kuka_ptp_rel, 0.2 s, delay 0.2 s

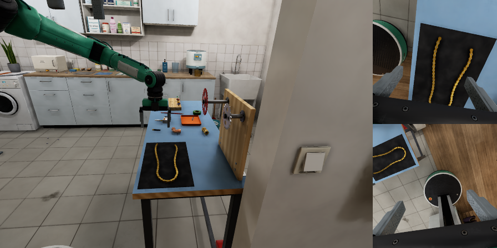R joints 103 14 -78 97 -75 103 -94, 500 34 1404, 0 0 -100, 0 -100 0, 110. L joints 37 66 -56 97 74 -74 128, 518 442 997, 0 -10 -100, 98 20 -2, 110. Torso joints 874. Camera 724 -326 1350, -7 91 -40, 100 9 3

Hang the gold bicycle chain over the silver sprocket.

R: PTP_REL {A1 -0.07, A2 -0.03, A3 -0.06, A4 0.04, A5 -0.07, A6 -0.07, A7 0.03}
L: PTP_REL {A1 2.17, A2 -2.72, A3 -4.05, A4 -1.65, A5 -2.57, A6 0.58, A7 4.49}
SET_torso({t1 1.0})
